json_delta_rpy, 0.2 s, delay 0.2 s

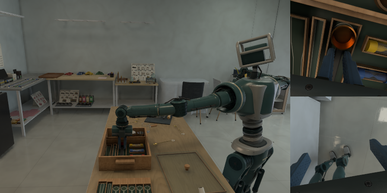R 372 -376 1164, 21 11 -97, -19 -97 -15, 110. L 315 757 1001, 1 0 -100, -50 -87 -1, 17. Base. Camera -632 1269 1577, 79 -55 -25, -57 -82 2

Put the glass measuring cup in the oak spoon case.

{"left": {"position": {"x": 13.0, "y": -23.8, "z": 36.2}, "rotation": {"roll": -0.7, "pitch": -1.8, "yaw": 9.1}, "grip": 0.50}}
